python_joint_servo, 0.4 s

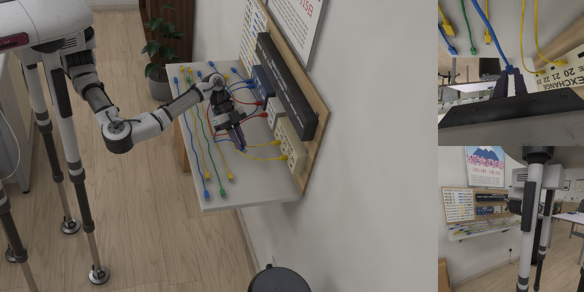R joints 101 80 -81 108 37 -99 83, 579 -510 928, 6 -71 -70, 100 8 1, 14. Torso joints 597. Base. Camera -211 -1331 1988, 47 55 -69, 81 -58 8
arm.servo_j([1.756, 1.392, -1.421, 1.889, 0.645, -1.720, 1.453])
arm.gripper.move(0.014)
torso.move(0.597)
base.move(0.000, 0.000, 0.000)

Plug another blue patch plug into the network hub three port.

arm.servo_j([1.750, 1.398, -1.409, 2.010, 0.706, -1.611, 1.315])
arm.gripper.move(0.000)
